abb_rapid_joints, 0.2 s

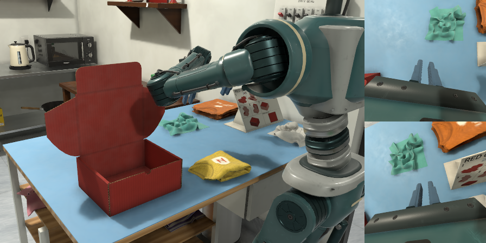R joints 78 44 -85 97 -120 72 -120, 569 -202 200, 43 0 -90, -5 -100 -3, 16. L joints 66 19 -69 91 47 -86 49, 552 30 201, 41 -9 -91, -25 -97 -2, 16. Torso joints 475. Base. Camera -428 869 570, 72 -60 -33, -63 -78 3
T_ROB_R: MoveAbsJ [78.3,43.8,-85.3,96.6,-119.5,72.4,-120.3], vmax, fine, tool0;
T_ROB_R: g_MoveTo 15.7;
T_ROB_L: MoveAbsJ [66.0,18.6,-69.3,90.8,47.1,-86.4,49.2], vmax, fine, tool0;
T_ROB_L: g_MoveTo 15.8;
Set_torso [474.8];
Set_base [0.0,0.0,0.0];

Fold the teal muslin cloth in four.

T_ROB_R: MoveAbsJ [78.4,43.9,-85.3,96.8,-119.5,72.5,-120.2], vmax, fine, tool0;
T_ROB_L: MoveAbsJ [66.0,18.6,-69.1,90.9,47.1,-86.6,49.2], vmax, fine, tool0;
Set_torso [448.4];
